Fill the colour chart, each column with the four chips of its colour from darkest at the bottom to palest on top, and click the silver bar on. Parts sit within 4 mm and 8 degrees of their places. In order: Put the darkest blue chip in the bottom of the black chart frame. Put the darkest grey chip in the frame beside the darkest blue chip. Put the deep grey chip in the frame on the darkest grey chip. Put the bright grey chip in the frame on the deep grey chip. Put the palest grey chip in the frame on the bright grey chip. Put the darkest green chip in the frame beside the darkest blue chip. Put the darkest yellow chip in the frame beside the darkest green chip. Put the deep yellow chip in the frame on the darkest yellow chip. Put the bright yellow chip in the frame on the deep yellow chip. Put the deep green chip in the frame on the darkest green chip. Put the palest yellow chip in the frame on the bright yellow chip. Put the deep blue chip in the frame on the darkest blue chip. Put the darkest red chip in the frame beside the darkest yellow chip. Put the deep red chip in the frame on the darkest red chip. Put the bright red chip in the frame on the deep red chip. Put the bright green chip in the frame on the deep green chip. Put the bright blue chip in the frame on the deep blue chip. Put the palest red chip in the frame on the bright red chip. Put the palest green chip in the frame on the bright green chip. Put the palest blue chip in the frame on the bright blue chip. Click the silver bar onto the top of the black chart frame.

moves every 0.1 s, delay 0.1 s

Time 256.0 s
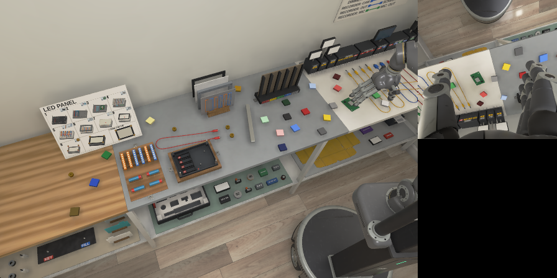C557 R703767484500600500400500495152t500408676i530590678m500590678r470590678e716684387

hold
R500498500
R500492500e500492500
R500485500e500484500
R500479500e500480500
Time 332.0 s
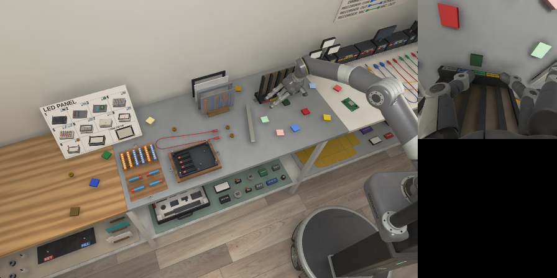C557 R610809524492598515413500451055t500460676i530625657m500538678r470619662e669707437

R501502500
hold
hold
hold
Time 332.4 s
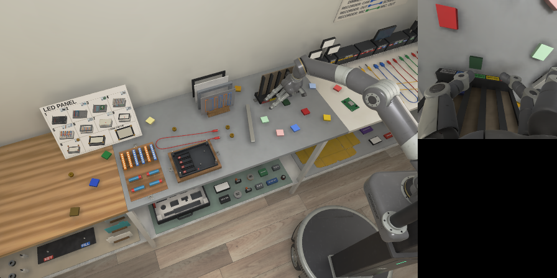C557 R610811524493599514413500451055t500460676i530625657m500538678r470619662e669710438

hold
R499508501
R497518502
R497524503
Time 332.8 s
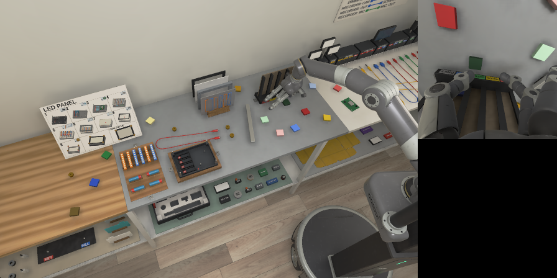C557 R610813524493599514413500452055t500460676i530625657m500538678r470619662e668711438

R497525504
R498521503
R499516502
R500510501
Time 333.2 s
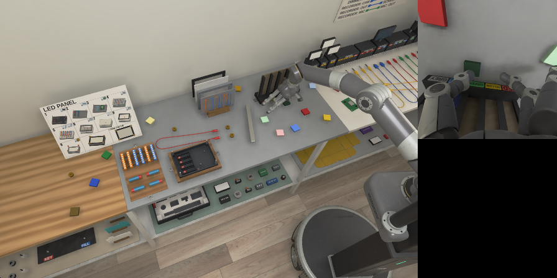C557 R609823526493599513413500452055t500460676i530625657m500538678r470619662e667719441

R500505500
R501503498
R502503496e499494496
R504503491
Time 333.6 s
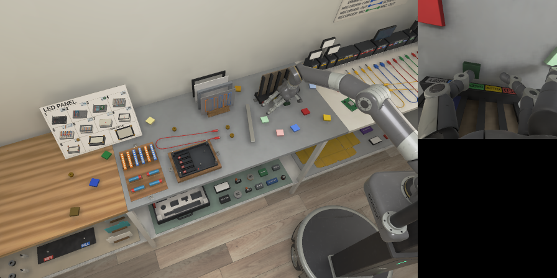C557 R609825526493599514413501451055t500460676i530625657m500538678r470619662e666720441

R505503486
R508503480499500501500
R509503477
R509503479
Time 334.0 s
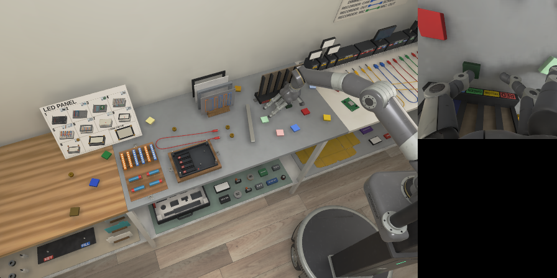C557 R611825519493599515413501451055t500459676i530625657m500538678r470619662e667712438

R506503484
R504503490
R503503494
R502499497
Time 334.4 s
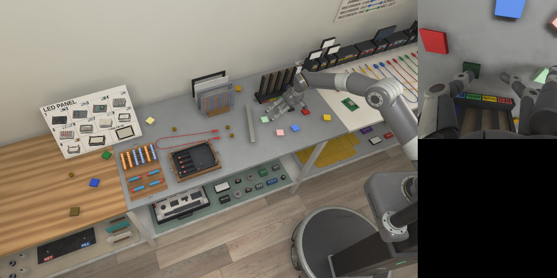C557 R614825514492599515413501451055t500459676i530625657m500538678r470619662e668706435

R501495498t500499501
R502487498
R504481496499502500500t500501500
R509476491497506499500t500501500
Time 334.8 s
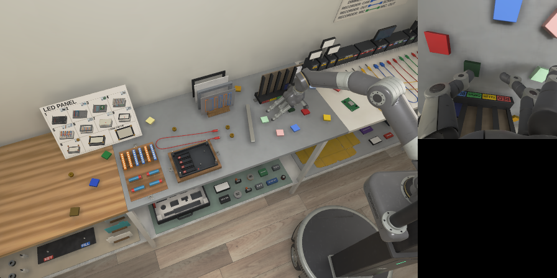C557 R614821513492599514413500451056t500458676i530625657m500538678r470619662e669703434

R513473488495509499500
R516474498494510498500
R517481512493511498500
R510497523494510498500
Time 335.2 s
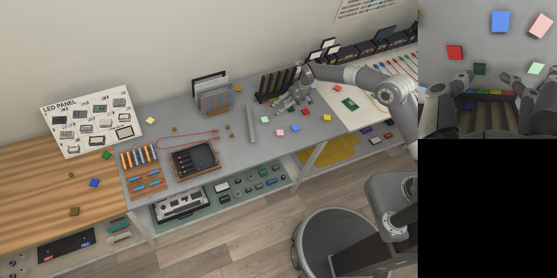C557 R620810511496600508407499464056t500459676i530625657m500538678r470619662e672696431

R502510526495509498500
R498516519496507498500
R498516511497505499500
R500511505499503500500
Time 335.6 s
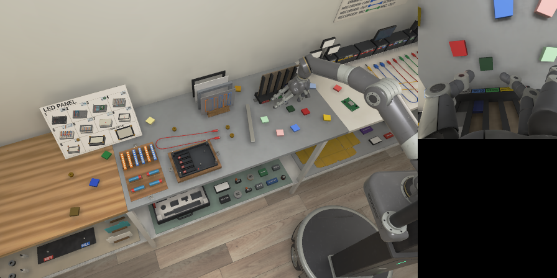C557 R621814520499600501403499476056t500459676i530625657m500538678r470619662e670709439

R500506502500502500500
hold
hold
hold
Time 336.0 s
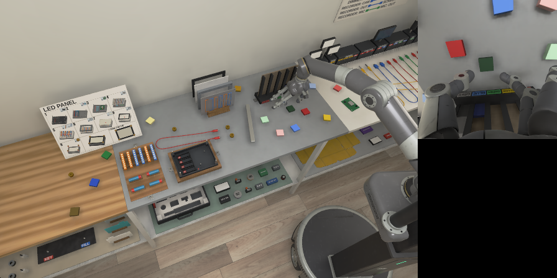C557 R621817520499600500402499478056t500459676i530625657m500538678r470619662e669714440

hold
hold
R501507501
R501514501499500500500
R500519501
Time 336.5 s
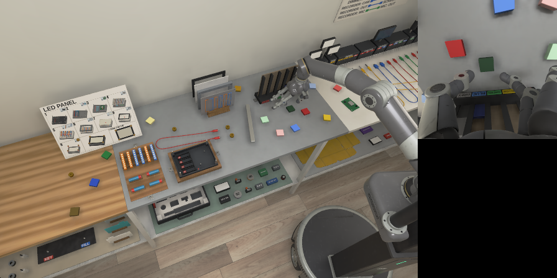C557 R621818521499600500402499478056t500459676i530625657m500538678r470619662e669714441

R500520501t500505500m500496500
R500517500t500506500m500495500
R500513500m500495500
R500509500t500506500m500495500
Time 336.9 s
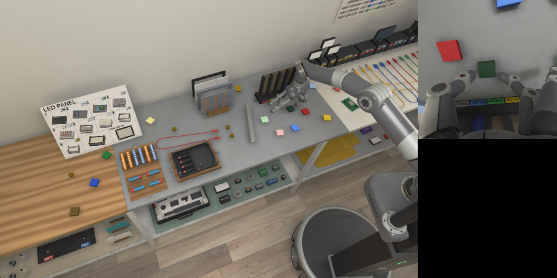C557 R621826521499600499402499478048t500463676i530625657m500534678r470619662e669720443

R500506499t500506500m500495500
Rt500506500m500495500
Rt500506500m500495500
Rt500506499m500495500
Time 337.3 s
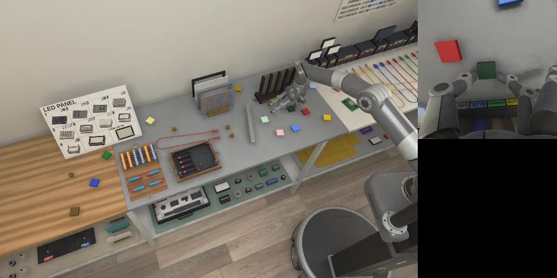C557 R622828521500600500402499478039t500467676i530625657m500529678r470619662e669721443

Rt500502499m500499499
Rt500505498i500498502m500495498r500504496
Rt500506498i500494505m500493497r500499500
Ri500492507m500493498r500497503
Ri500492506r500496503
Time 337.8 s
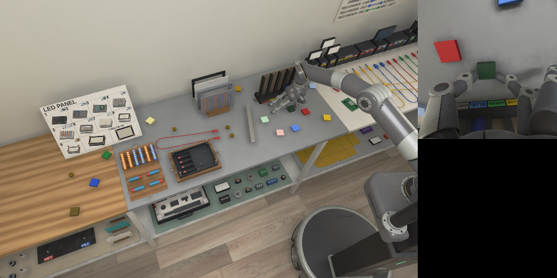C557 R621828521500600500402500478036t500468676i530621660m500527677r470616665e669721443

Ri500492506r500498502
R499497499500500501500i500493505r500497502
R499490499502499501500i500492505r500497502
R501480500505497502500i500492505
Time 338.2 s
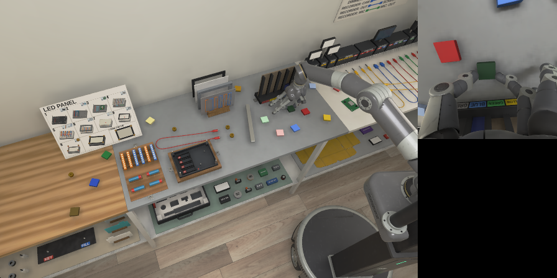C557 R621827521499600500403499478036t500469676i530612667m500527677r470611668e669721443

R501472499508495503500
R501468497511494504500i500494503
R501466496513493505500e510450476
R502462496514492506500i500495502
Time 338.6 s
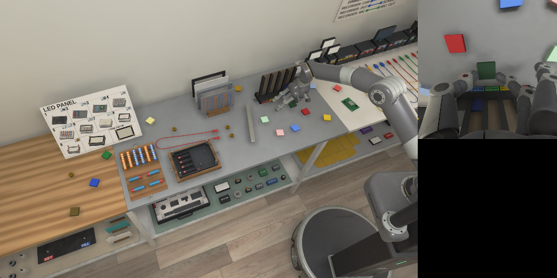C557 R621815520493599514405498470036t500469676i530604672m500528677r470607671e672705437

R502460496515492507500
R502460495516492507500
R502461495516493507500
R502460494515494508500
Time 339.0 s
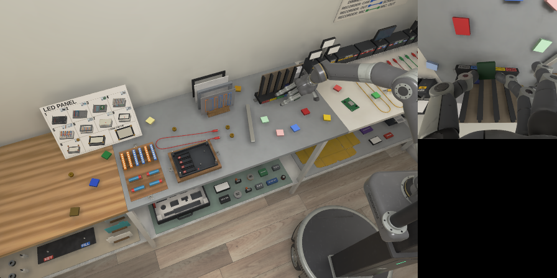C557 R622797519480591535409497458036t500469676i530600673m500528677r470607671e679684425

R502459494515494508500
R503459493516495509500
R502459492516496509500
R501459492516497509500
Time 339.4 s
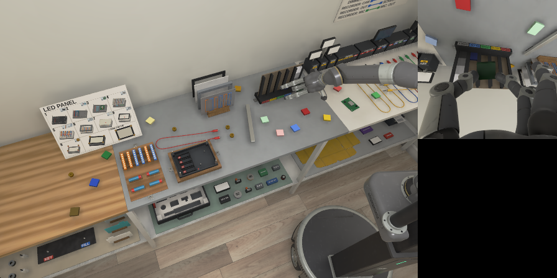C557 R622779516465577553414496450036t500469676i530600673m500528677r470607671e690670414

R500459491516498510500
R499459491516500510500
R497463495516501509500
R490480509516502509500e488502496
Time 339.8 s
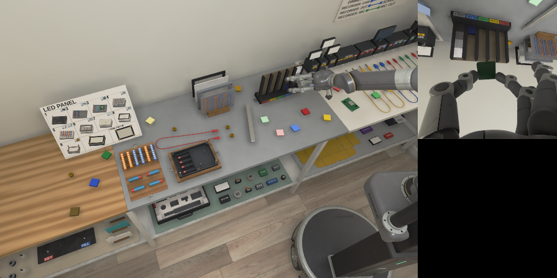C557 R622760513454556569415496447036t500469676i530600673m500528677r470607671e695662401

R485501524517504509500e477516519
R484517533517505508500e467527532
R484524533517505507500
R485525532517506507500
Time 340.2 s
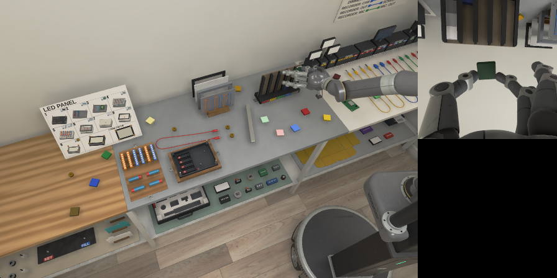C557 R616760523453531582413497451036t500469676i530600673m500528677r470607671e687667405

R486526532517507507500
R487524529516506506500
R489521525514505505500
R492517520511504504500
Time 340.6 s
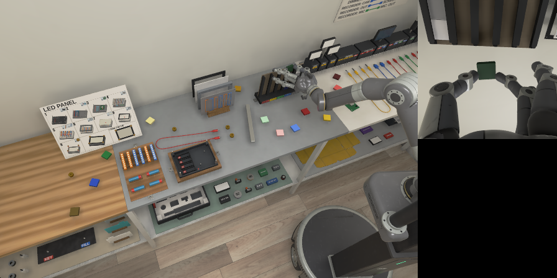C557 R610770537459507591409499459036t500469676i530600673m500528677r470607671e672685420

R494514516508504502500
R495510511505502501500
R497505505503501501500
R500501502
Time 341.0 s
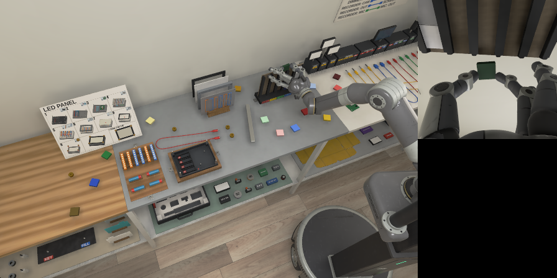C557 R607774543463496593407500463036t500469676i530600673m500528677r470607671e665698427

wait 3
R500500500
hold
hold
R499504502501500499500
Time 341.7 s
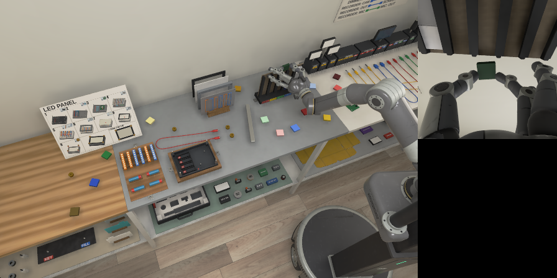C557 R607775543463495593407500463036t500469676i530600673m500528677r470607671e664699428

R499507504
R499507503501500499500
R501506501
R500503499500500501500
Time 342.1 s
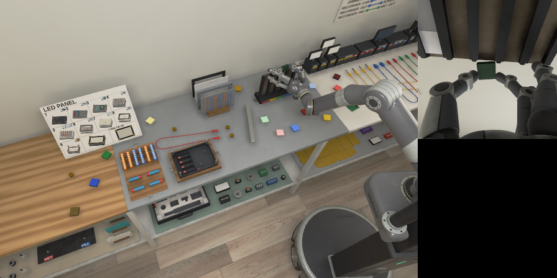C557 R607777544463495593407502463036t500469676i530600673m500528677r470607671e663702429

R499501500499500503500
R500501501497499507500
R502502501495499511500
R502501502497499508500
